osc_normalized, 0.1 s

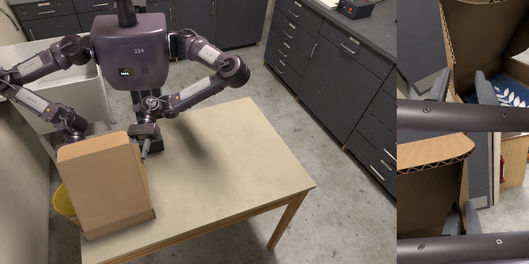R 577 -188 1021, 98 11 -17, 10 -99 -8, 8. L 510 14 1013, 95 -23 -23, -29 -91 -29, 38. Base. Camera 1094 165 1759, -67 7 -74, 11 99 0

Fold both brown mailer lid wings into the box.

[-0.004, -0.001, -0.005, -0.005, -0.009, 0.013, 0.86, -0.002, -0.015, -0.003, 0.007, -0.007, -0.017, 0.33, 0.000, 0.000, 0.000]
